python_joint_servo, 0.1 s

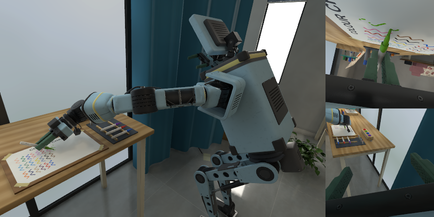R joints 87 34 -14 139 -102 75 -4, 434 -93 300, 46 86 -24, 86 -36 36, 110. L joints 130 70 -120 54 -140 64 -81, 493 859 40, 2 87 -49, -100 1 0, 9. Torso joints 287. Base. Camera -231 972 472, 60 -70 -40, -74 -67 6
right.servo_j([1.519, 0.600, -0.238, 2.427, -1.778, 1.313, -0.076])
right.gripper.move(0.110)
left.servo_j([2.262, 1.222, -2.094, 0.951, -2.435, 1.116, -1.420])
left.gripper.move(0.009)
torso.move(0.287)
base.move(0.000, 0.000, 0.000)

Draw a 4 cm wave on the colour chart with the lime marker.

right.servo_j([1.521, 0.598, -0.242, 2.424, -1.780, 1.313, -0.076])
left.servo_j([2.250, 1.205, -2.092, 0.948, -2.430, 1.119, -1.401])
left.gripper.move(0.000)
